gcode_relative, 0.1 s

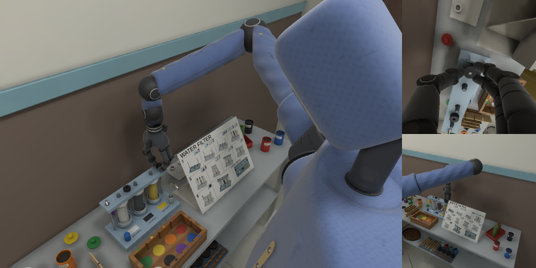R 656 -394 1061, 0 0 -100, -100 3 0, 17, tips 0 -20 176, 15 19 178, -15 19 178. Base. Camera 148 291 1822, 34 -74 -58, -91 -42 2

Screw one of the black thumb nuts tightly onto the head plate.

G91 G1 X0.1 Y-0.9 Z0.0 A-0.2 B-0.4 C-10.4 S1.8
